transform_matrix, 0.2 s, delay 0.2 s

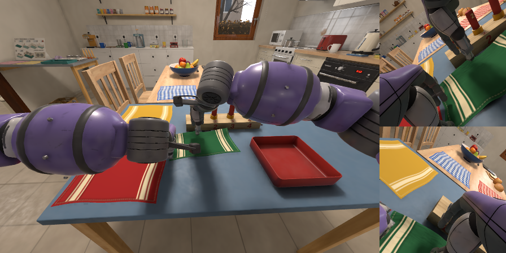R 625 -47 61, 5 0 -100, 99 9 5, 36, tips 15 21 125, 21 72 126, 4 72 125, -13 72 121. L 556 43 21, 22 0 -98, -98 -1 -22, 35, tips 15 -21 124, 21 -72 125, 4 -72 125, -12 -72 122. Base. Camera 235 -4 335, 82 -4 -57, -5 -100 0
right matrix: -0.089 0.995 0.054 0.625 0.996 0.089 0.004 -0.047 -0.001 0.054 -0.999 0.061; gripper: 0.036; thumb: 0.015 0.021 0.125; index: 0.021 0.072 0.126; middle: 0.004 0.072 0.125; ring: -0.013 0.072 0.121
left matrix: 0.006 -0.975 0.222 0.556 -1.000 -0.006 0.000 0.043 0.002 -0.222 -0.975 0.021; gripper: 0.035; thumb: 0.015 -0.021 0.124; index: 0.021 -0.072 0.125; middle: 0.004 -0.072 0.125; ring: -0.012 -0.072 0.122
base: 0.000 0.000 0.000

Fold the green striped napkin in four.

right matrix: -0.088 0.996 0.009 0.608 0.996 0.088 0.002 -0.093 0.001 0.009 -1.000 0.080; ring: -0.013 0.073 0.121
left matrix: 0.005 -0.975 0.223 0.555 -1.000 -0.005 0.000 0.043 0.001 -0.223 -0.975 0.018; gripper: 0.037; thumb: 0.014 -0.021 0.125; index: 0.021 -0.072 0.126
